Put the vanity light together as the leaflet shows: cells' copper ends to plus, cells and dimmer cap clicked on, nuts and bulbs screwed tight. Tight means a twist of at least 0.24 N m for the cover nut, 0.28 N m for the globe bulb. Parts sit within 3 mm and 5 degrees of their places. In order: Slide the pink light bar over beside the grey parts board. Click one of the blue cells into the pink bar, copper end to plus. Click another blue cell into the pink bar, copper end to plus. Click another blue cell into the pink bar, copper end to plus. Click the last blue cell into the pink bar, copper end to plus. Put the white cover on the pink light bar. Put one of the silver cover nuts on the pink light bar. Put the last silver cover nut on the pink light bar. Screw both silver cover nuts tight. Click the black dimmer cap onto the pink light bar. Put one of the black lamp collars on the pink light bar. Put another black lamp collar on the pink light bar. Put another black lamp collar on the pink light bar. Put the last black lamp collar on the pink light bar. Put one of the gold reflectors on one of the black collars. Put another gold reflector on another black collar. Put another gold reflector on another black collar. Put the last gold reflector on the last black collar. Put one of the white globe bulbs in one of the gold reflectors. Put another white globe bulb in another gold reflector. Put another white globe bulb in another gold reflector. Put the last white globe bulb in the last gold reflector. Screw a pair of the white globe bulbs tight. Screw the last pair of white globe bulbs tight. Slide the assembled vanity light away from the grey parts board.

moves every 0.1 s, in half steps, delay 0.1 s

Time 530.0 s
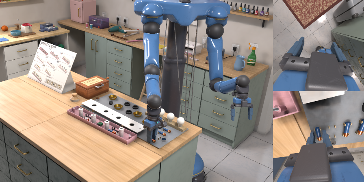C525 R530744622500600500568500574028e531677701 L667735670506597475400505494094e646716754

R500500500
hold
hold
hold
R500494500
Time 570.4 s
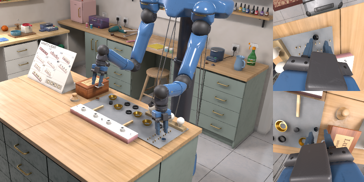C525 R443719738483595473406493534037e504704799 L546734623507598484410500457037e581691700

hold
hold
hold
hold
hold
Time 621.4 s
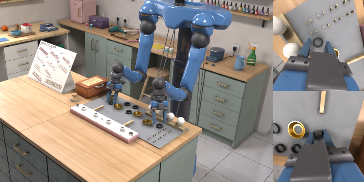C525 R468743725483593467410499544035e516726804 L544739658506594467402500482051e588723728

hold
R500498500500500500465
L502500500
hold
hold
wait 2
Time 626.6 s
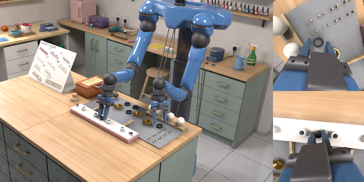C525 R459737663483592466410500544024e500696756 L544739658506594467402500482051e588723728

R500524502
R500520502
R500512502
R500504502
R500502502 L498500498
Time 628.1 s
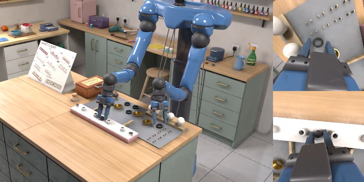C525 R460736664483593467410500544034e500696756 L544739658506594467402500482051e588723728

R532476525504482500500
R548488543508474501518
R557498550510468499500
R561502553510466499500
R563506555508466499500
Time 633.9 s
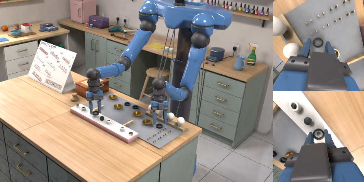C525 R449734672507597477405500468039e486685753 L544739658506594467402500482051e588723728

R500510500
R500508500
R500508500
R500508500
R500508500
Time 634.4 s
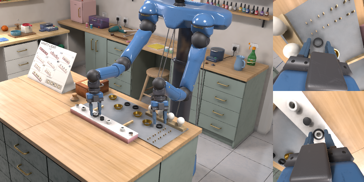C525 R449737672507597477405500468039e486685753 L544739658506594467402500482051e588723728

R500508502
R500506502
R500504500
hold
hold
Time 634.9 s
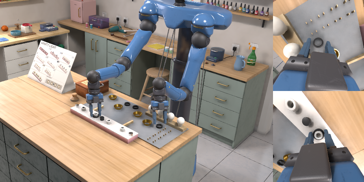C525 R449738672508597477405500468039e486685753 L544739658506594467402500482051e588723728

L500510500
L500520502498498498500
L500520502
L498514500500500500500
L500508498
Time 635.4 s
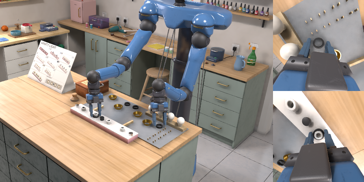C525 R449738672508597477405500468039e486685753 L544743658507594466402501481051e589724729

hold
L500500500
R500504500500500500510 L500500500500500500480
R500504500500500500509
hold
hold
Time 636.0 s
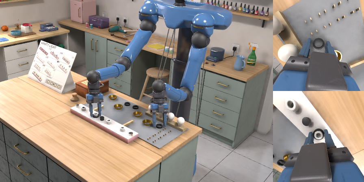C525 R449738672508597477405500468049e486685753 L544743658507594466402500481051e589724729

hold
hold
R502498500 L498496500
R504484502 L494484499
R507466509500504500500 L485470494500500500493
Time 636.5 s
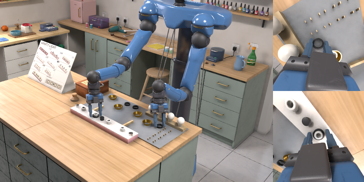C525 R449738672508597477405500468048e486685754 L544743658507594466402500481038e589724729

R523466529500510500500 L461466484500500500504
R543476549498518502504 L438468473
R556488564498522502500 L423472468
R563496573498526500500 L415474465
R565502575498528500500 L411476463
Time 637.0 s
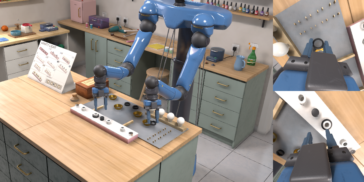C525 R459731683503597475402498483052e496704766 L529735651507594467402501481038e574716718

R567506575498526500500 L409480462
R567508575496526500500 L409482462
R567510575496526500500 L412484461
R565512573496526500500 L411488463
R565514575496526500500 L415490465
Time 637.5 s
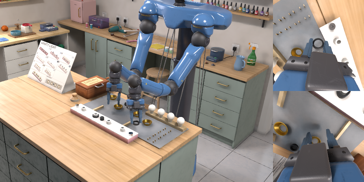C525 R477733704496596471400498508052e510720785 L504730641508594467402501481038e556700707

R565516573496526498500 L433496471
R561518569496526498500 L454502481
R549516555496520500500 L475508489
R536512540496514500500 L490510495
R524510525498508500500 L500508500
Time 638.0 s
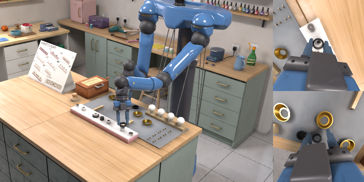C525 R492737721489594468404499529052e521727804 L490730635507594467402501481038e548689703

R513508513500504500500 L500504500
R505504507
R502502502 L500502500
R500502500
L502500500
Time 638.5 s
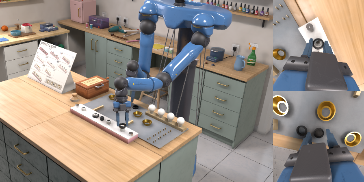C525 R495739724488594468405499532052e522727807 L490731635507594466402500481038e549689703

hold
hold
hold
L500502500
L500504500
L502506500
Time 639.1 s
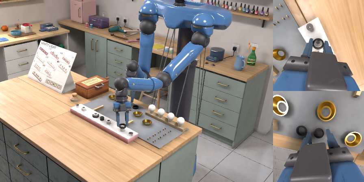C525 R495739724489594468405499532052e522727807 L490732635507594466402500481038e549690703

L502510500
L500510500
L500510500
L500508500
L500510502
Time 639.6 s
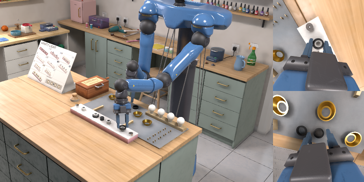C525 R495739724489594468405499532052e522727807 L491735635507594467402500481038e549690703

L500510502
L500510500
L500508500
L500508500
hold
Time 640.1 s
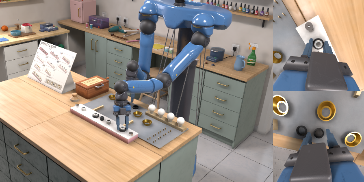C525 R495739724489594468405499532052e522727807 L491737635507594467402500481038e549690703

hold
R500510500
R500522500
R500522500
R500516500
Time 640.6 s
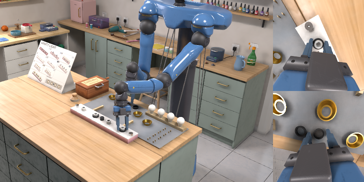C525 R495742724488594468405499532052e523727809 L491738635507594467402500481038e549691703

R500510500
hold
hold
R500498500500500498480 L500500500500500500510
hold
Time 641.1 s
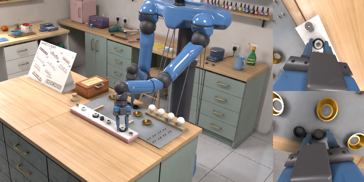C525 R495744724489594468405500532052e523727809 L491738635507594467402500481038e549690703

hold
hold
L502500500
hold
R500496500 L500496502
R498480500500500502492 L501484508500504500500
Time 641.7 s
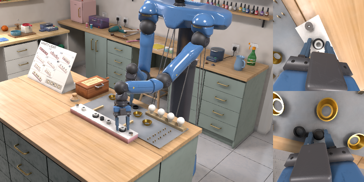C525 R495743724489594468405500532039e523727809 L491738635507594467402501481048e549691703

R488464495 L504474517500508500500
R464460480500500500500 L510478541502518500500
R435462465 L515488564504526500504
R418472457 L518496576506532499500
R410480454 L518500580506534499500
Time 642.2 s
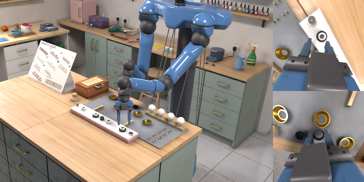C525 R485735718489594468405500532038e516724796 L493733645501595467400500497048e555701711

R408484454 L518504582504534498500
R408486454 L518504582504536498500
R410488454 L517504584504536498500
R408490452 L519504584502534500500
R408492452 L520506582502534500500
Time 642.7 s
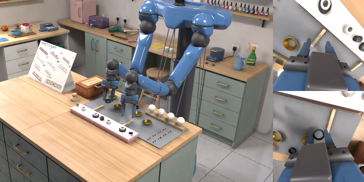C525 R459731706489594468405500532038e501715781 L498733668491596472405500530052e565714723

R408494452 L518506582502536500500
R410498452 L518508582500536500500
R412500455 L518508582500536500500
R430500462 L520508582500534502500
R451502473 L520508582498534502500
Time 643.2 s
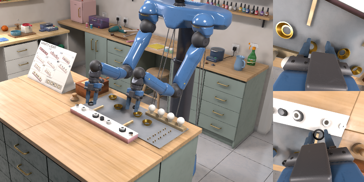C525 R434730693489594468405500532038e486702769 L503735691482595476420500560052e577722735

R469504485 L520508580498534502500
R485502492 L518510578498534502500
R494502495 L513510564498528502500
R498502498 L511508547498520502500
L507506529500512502500
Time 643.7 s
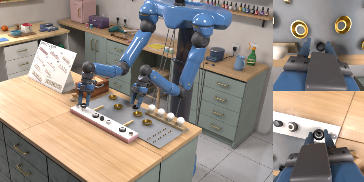C525 R428731690489594468405500532038e484698768 L508738711473594480441500581052e588726743

L502506516500506500500
L501504508500504500500
R500500500
hold
L500500500
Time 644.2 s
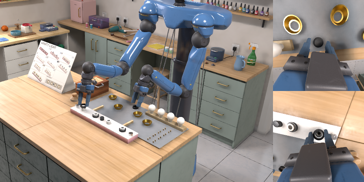C525 R428731689489594468405500532038e484698768 L508739714472594481445500584052e590726744

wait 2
R500500500
R500502500
R500506500
R500508500
R500510500
R502510500
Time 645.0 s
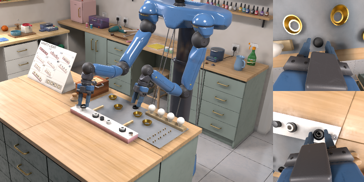C525 R428733689489594468405500532038e484698768 L508739714472594481445500584052e590726744

R502510502
R500512502
R500512500
R500510500
R500510500
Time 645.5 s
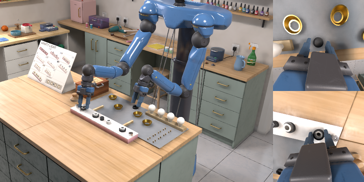C525 R428736689489594468405500532038e484699768 L508739714472594481445500584052e590726744

R500510500
R502508500
R500506500
R500504500
hold
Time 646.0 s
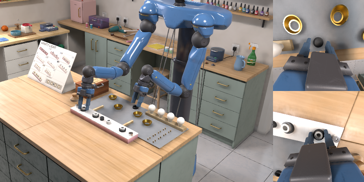C525 R428738689489594468405500532038e484699768 L509739714472594481445500584052e590726744

hold
L500512500
L500522502
L500522502
L500516500
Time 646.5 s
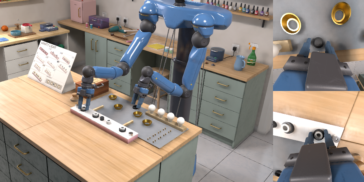C525 R428738689489594468405500532038e484700769 L509742714472594481445500584052e592727744

L500508500
hold
hold
R500504500500500500510 L500500500500500500480
hold
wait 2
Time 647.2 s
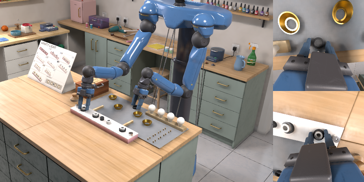C525 R428738689489594467405500532038e484700769 L509744715472594481445500584041e593727744

hold
R500500500
R502492502 L495492493500500500492
R505478507 L490482483
R516474522500504500500 L477474465
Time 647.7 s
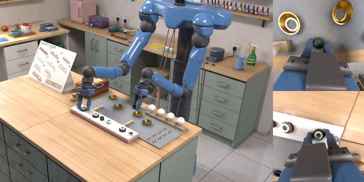C525 R428737690489594468405500532048e485700769 L508742713472594481445500584039e591726744

R533482546500508500500 L462472442
R548492563500508500523 L451474427
R557496574500510498500 L448476420
R560500579502510498500 L448478418
R560502579502510500500 L448480418
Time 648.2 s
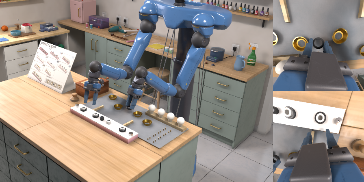C525 R440733705487594468408500540064e495713781 L496736695472594481445500584039e574720733

R560504577500510500500 L448480418
R558506578500512498500 L448482418
R558508578502512498500 L446484418
R558510578502510500500 L446484418
R558512576500510500500 L448486420
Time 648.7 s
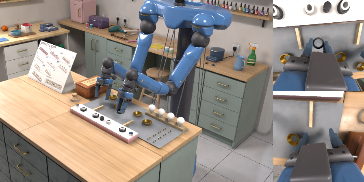C525 R456734726483594470413500549071e509724798 L481731672472594481445500584039e559708719

R557512574500510500500 L448488420
R549512565500508498500 L455492431
R535510548500506498500 L467498450
R523508529502504500500 L481506470
R512506515502502500500 L491510487
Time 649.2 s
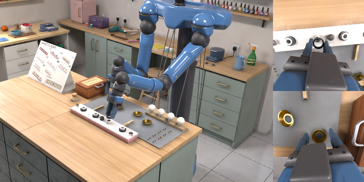C525 R469737743481594471417500555071e521728812 L470729654472594481445500583039e550695709

R507504509 L496508496
R504504504 L498506500
hold
hold
hold
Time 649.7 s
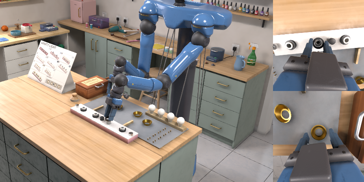C525 R470738745481594472417500556071e522728814 L469731653472594481445500583039e550695709

hold
L502500502
L504504504
L504506504
L502508502
L500508500
R500500500500502500500 L500510500
